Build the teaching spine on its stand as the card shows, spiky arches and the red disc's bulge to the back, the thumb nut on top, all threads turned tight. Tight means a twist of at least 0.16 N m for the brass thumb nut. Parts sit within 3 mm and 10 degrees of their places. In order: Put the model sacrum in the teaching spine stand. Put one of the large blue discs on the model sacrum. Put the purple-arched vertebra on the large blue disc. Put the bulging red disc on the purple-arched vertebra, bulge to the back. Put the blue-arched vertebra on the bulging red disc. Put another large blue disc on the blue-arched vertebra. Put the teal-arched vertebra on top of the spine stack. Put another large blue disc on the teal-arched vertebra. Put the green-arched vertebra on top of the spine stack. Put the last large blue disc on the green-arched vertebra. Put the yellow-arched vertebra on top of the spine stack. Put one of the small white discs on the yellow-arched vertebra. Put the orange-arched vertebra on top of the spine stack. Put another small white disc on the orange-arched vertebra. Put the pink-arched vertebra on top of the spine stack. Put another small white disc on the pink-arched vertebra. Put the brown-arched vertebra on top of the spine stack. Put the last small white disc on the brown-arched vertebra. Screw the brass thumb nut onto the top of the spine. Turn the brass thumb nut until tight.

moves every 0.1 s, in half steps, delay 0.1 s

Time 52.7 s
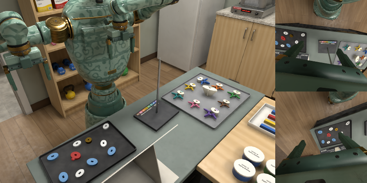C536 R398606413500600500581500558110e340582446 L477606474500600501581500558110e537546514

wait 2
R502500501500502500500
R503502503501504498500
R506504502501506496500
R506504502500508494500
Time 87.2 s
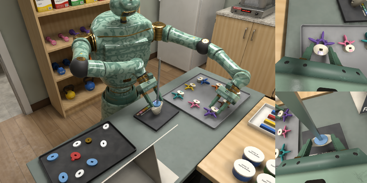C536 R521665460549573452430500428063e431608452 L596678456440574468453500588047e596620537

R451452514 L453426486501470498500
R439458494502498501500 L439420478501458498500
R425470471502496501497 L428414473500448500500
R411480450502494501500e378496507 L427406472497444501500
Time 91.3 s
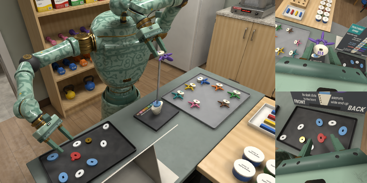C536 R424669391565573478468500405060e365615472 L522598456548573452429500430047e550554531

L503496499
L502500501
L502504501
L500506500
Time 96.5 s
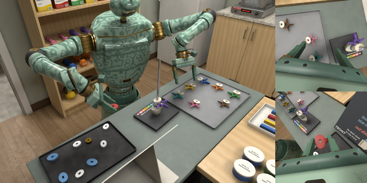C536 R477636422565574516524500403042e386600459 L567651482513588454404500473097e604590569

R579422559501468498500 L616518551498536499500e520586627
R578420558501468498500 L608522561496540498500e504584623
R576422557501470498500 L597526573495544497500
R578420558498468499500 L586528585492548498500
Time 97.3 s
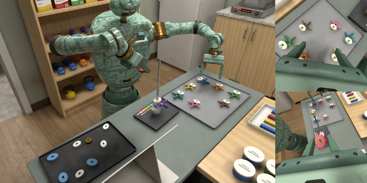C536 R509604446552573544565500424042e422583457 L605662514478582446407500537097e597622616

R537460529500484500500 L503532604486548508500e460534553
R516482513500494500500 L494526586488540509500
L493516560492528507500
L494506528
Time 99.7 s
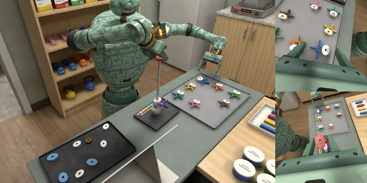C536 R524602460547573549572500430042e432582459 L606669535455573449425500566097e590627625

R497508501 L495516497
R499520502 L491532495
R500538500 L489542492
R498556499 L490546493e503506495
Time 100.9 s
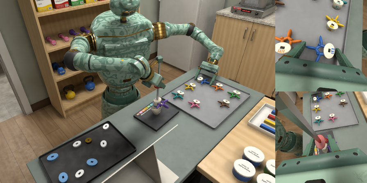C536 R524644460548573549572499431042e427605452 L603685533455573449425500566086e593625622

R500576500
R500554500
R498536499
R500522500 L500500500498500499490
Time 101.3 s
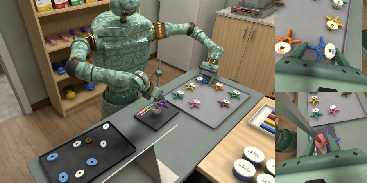C536 R524659460547573549572500431042e427612451 L603685533455573449425500566086e593625622

R498512499
hold
hold
L500502500501500498500
R500512500
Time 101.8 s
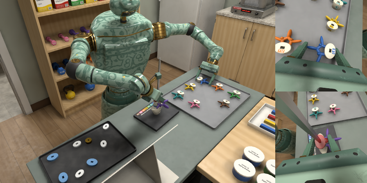C536 R524659460548573549572499431042e427612451 L603685533455573448425500566086e593625622

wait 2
R500508500
R498504499499500502518
hold
R500502500
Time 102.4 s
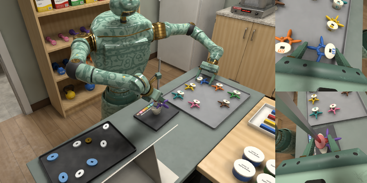C536 R524660460548573549572500431059e427612451 L603685533455573449425500566086e593625622

hold
R500494500 L500498500
R491486491 L498482499
R480476482 L496460498
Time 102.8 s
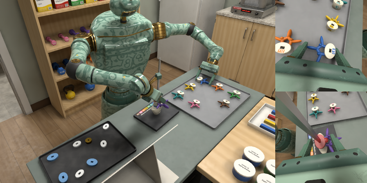C536 R524660460547573549572500431060e427612451 L603685533455573449425500566086e592625623

R469462474500502500500 L487438491498502504500
R459452466500506500500e463470501 L476424482495502504500e498502504
R444456456501514498500e441472500 L463416468494502506500e498504499
R429464450501524498496 L451408460492502507500e505498496
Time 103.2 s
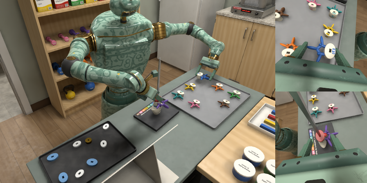C536 R517651453549573547570500428060e418606451 L600671530454571447425500566086e592625623

R414480444503534499500 L443408451492502507500e512494486
R404490439503540499500 L438408446492500507500e516494479
R397502438500544500500 L437412443493498505500e521490470
R396508437500548500500 L437414441494498506500e526480464
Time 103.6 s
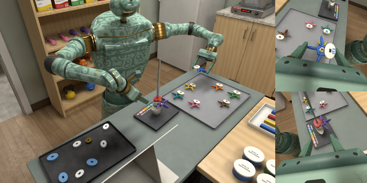C536 R498648440560572534549500413056e396605454 L588652520450567444426500567086e595623619

R397516435499550502500 L436416438495498504500e531470455
R397522435501548503500 L435418435496498503500e533462443
R397524435500548504500 L434422432
R396526437500548504500 L434422432
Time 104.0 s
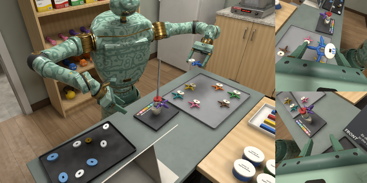C536 R476652427568573510515500401056e377607463 L574635507450565442425500566086e602615607

R395528438500548504500 L433424430
R394530440500548504500 L434426428501500498500
R395530443500548504500 L434430425502502496500
R393530446500548504500 L434432425502502496500e496416398
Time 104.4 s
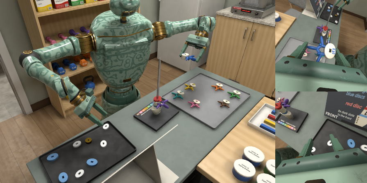C536 R454658413565575487480500402056e365610472 L560619492450566444425500566086e606600588

R390530447501550503500 L433434423502502496500
R388528451501550503500 L433436423505504496500
R386526454500550500500 L434440421506504494500
R387524457498550499500 L436446424506504494500
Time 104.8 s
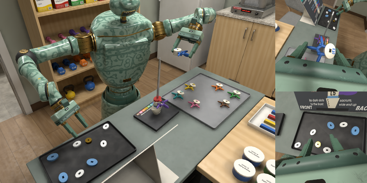C536 R431664402555576465446500416056e357612481 L545606476451570448427500568086e601583566

R387522461498550499500 L446454436503502495500
R391518466496548498500 L457464449502502496500
R407512475495542497500 L477478471
R427506483495534497500
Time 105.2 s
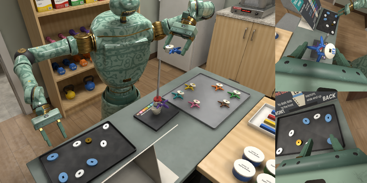C536 R408669394540575447420500440056e352614488 L534598463453573451428500570086e593575552

R459502491496520498500
L502498501
R498500499
L500500500
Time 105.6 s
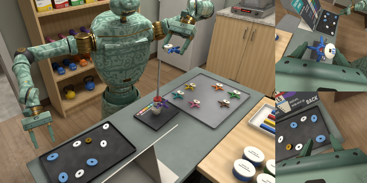C536 R401669392535573441413501450056e351614489 L534597463453573451428500569086e593575552

hold
hold
R502498501
L501500503
hold
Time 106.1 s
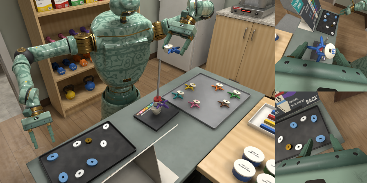C536 R401669392535573441414500450056e351614489 L534597463453573451428500569086e594575552

hold
L502498501
hold
L496498498
L488500489
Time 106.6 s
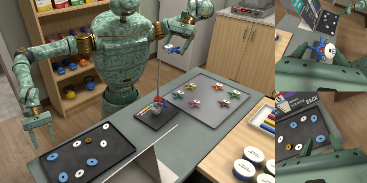C536 R401669392535573441414500450056e351614489 L534597463453573451428500569086e594575552

L480500478e483488477
L475502471
L472500469500502500500
L472502469
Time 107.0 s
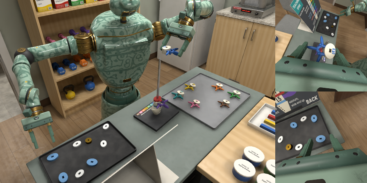C536 R401669392535573441414500450056e351614489 L530598458453573451428500570086e590574546

L473502470
L478502474
L484502482
L492506493
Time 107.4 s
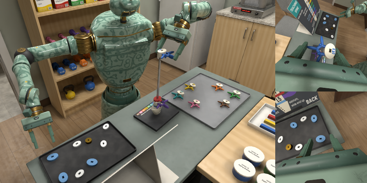C536 R401669392535573441414500450056e351614489 L525598452452573452429500570086e586573540

L496508498
L496510500
L494512499
L497512501
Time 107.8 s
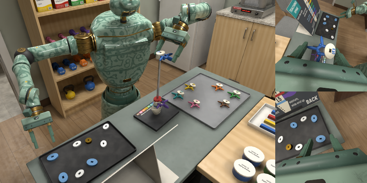C536 R401669392535573441414500450056e351614489 L524600451452573451429500570086e586574539

L501508503
hold
hold
hold
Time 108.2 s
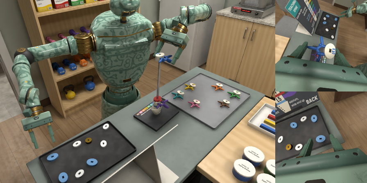C536 R401669392535573441414500450056e351614489 L524602451452573451429500570086e586574540

R506512497 L499510502
R514528492499498502500 L499524502
R518540487499496502500 L502548501
R519544485500496500500 L502568501
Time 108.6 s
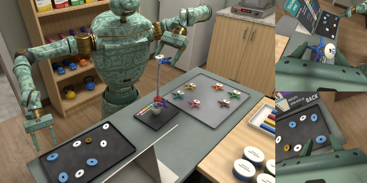C536 R404674390535573441414500448056e353615486 L524607451452573451429500570086e588576540

R516546488e520500472 L498594499e513532493
R515542490500498500500 L499606502e516536495
R508530493 L500616500e516542491
R504526497 L498622499
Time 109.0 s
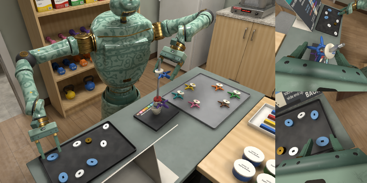C536 R406683388536573442415500447056e357616481 L524629451452573452429500570086e591584538

R500512500 L497612501
R498508499500500500482 L498608499
L500588500
L497566501
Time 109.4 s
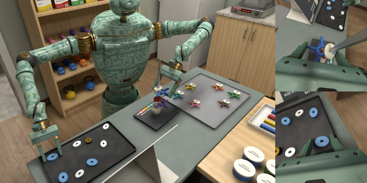C536 R407685388536573442415500447046e358615480 L524651451452573452429500570086e592594535

L497544501
L498524499
R499500502 L500512500e497496496
R499500502500500500490 Le497496496
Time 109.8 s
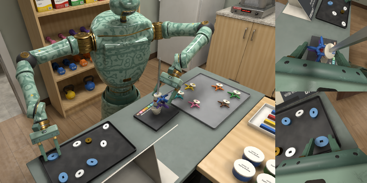C536 R407685388536573442415500447045e358616480 L524657451452573451429500570086e592596533

hold
hold
L498510499
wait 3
R499502497
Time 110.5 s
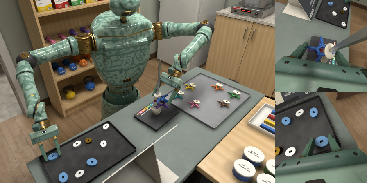C536 R407685388536573442415500447045e358616480 L524657451452573451429500570086e592596533

hold
hold
hold
L500510500501500498511
hold
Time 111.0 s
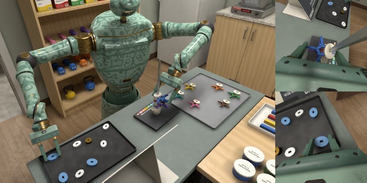C536 R407685388536573442415500447045e358616480 L524657451452573451429500570086e592596533

hold
hold
R500490500 L504488505498500499500
R504472502 L513474514
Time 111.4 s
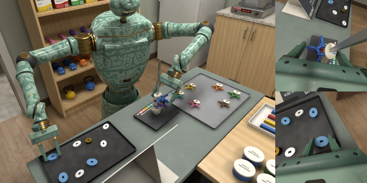C536 R407685388536573442415500447045e357616480 L524658451452573452429500570097e592596533

R519452503498496499500 L522460526500502500500
R537438507496492498500 L530454537500506500500
R559432509496490498500 L531458544500514500500
R581432514496488495500 L529470555500526500500
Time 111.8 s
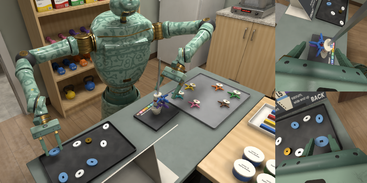C536 R414673389539572443418500443045e357614481 L530649458450573453432500573097e597594543

R597430518494486494500 L524486561500538500505
R604428522492484493500 L517504566502550501500
R602428526492484493500 L510516569502558501500
R605428529494486494500e522478476 L506524574502562501500
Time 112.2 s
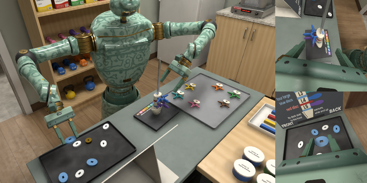C536 R434658393548567444424500435045e359612478 L534649471437573472460501592102e602601551

R604428531494488494500e526474473 L506528574501564503500
R602426535494490494500e529474472 L508528573501564503500
R601428536497490494500e531474472 L513530573502564501500
R600426538496492495500 L515528572501564498500
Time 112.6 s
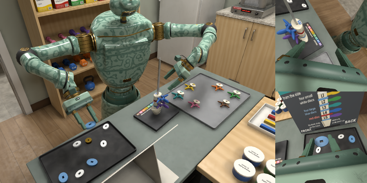C536 R456643400555563445429500429045e365606472 L536655486431572502504501600102e603605551

R598426542496492495500 L521528571501564498500
R599428544497494496500 L531528565503564499500
R598430546499496497500 L537528557503564499500
R596430550500496500500e565452469 L545530547501560498500
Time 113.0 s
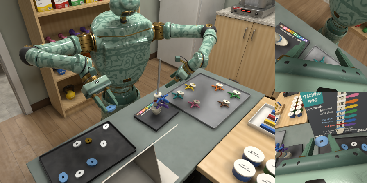C536 R477628409558561446432500427045e376599465 L542661500439572532548501588102e602605548

R594432553e571444475 L546528536501554498500
R594432558502498501500e578442478 L543524526501546498500
R592436561503498504500e583438486 L534516514501532498500
R592438566504498505500 L517508507501516498500
